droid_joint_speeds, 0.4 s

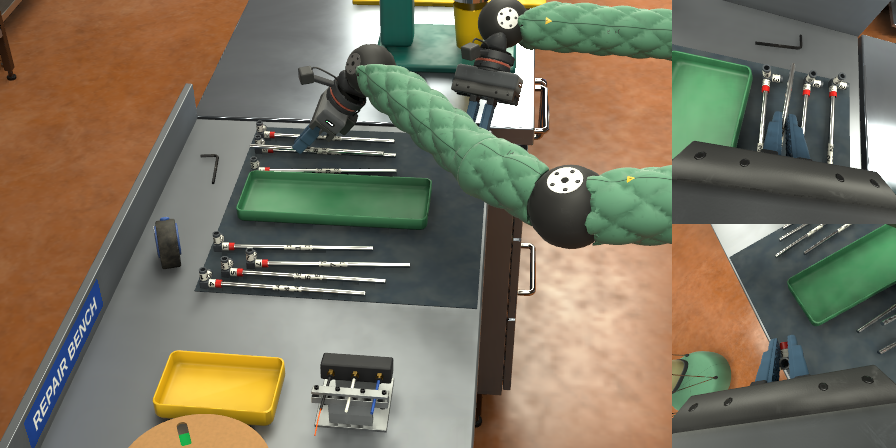R joints 77 -15 -67 42 -82 79 -66, 856 432 978, -30 58 -76, 89 46 0, 13. L joints 75 40 -68 51 -140 67 58, 1104 627 929, 47 44 -77, 68 -73 0, 7. Torso joints 651. Camera -307 1536 1990, 66 -46 -60, -60 -80 -5

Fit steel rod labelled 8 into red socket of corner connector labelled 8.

[0.00, 0.00, 0.00, -0.01, 0.00, 0.00, -0.01, 1.00, -0.10, 0.37, 0.08, 0.60, 0.29, -0.12, -0.46, 1.00, 0.000]
